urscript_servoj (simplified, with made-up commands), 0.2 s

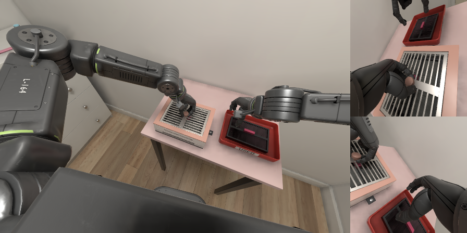R joints 118 52 -125 135 54 -60 85, 445 -146 933, 0 0 -100, 98 17 0, 60, tips 13 3 105, 20 75 105, 6 76 105, -8 34 55, -18 33 50. L joints 102 35 -115 113 81 -46 34, 450 45 880, -18 11 -98, -64 74 20, 10, tips 14 -28 103, 22 -52 104, 4 -48 103, -8 -36 47, -18 -35 43. Torso joints 667. Base. Camera 121 16 1327, 56 13 -82, 22 -98 0
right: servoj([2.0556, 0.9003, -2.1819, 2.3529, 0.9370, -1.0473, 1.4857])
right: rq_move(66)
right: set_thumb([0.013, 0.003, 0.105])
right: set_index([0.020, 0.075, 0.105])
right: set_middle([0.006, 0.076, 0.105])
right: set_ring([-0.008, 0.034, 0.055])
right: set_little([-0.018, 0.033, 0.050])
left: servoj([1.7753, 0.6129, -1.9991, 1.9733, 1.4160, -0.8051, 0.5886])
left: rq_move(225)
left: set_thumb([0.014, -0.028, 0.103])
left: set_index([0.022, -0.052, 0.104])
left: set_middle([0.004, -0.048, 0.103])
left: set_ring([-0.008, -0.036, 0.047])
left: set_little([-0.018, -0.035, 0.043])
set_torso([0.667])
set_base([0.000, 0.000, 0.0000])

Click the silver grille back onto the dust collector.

right: servoj([2.0586, 0.9007, -2.1806, 2.3527, 0.9418, -1.0477, 1.4833])
right: rq_move(67)
right: set_ring([-0.008, 0.033, 0.055])
right: set_little([-0.018, 0.033, 0.049])
left: servoj([1.7836, 0.6104, -1.9960, 1.9737, 1.4342, -0.8266, 0.5849])
left: rq_move(255)
left: set_thumb([0.014, -0.034, 0.101])
left: set_index([0.020, -0.049, 0.103])
left: set_middle([0.005, -0.049, 0.103])
left: set_ring([-0.008, -0.035, 0.047])
set_base([0.000, 0.000, -0.0004])
